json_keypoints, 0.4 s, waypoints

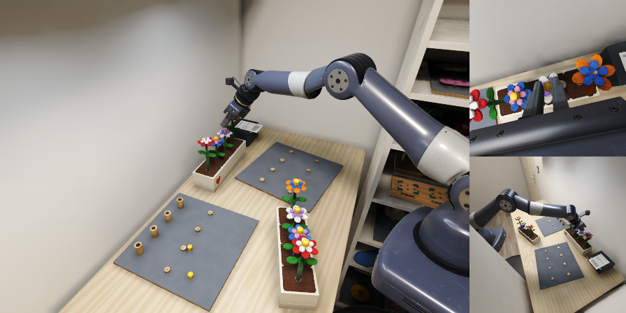R 840 7 202, 52 20 -83, 37 -93 0, 15. Base. Camera 86 654 733, 60 -56 -57, -68 -73 -1
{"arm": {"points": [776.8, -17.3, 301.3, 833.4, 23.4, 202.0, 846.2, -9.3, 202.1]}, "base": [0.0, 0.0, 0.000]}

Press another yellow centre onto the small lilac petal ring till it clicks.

{"arm": {"points": [776.8, -16.4, 299.0, 835.1, 19.8, 199.8, 844.4, -3.9, 199.9]}}
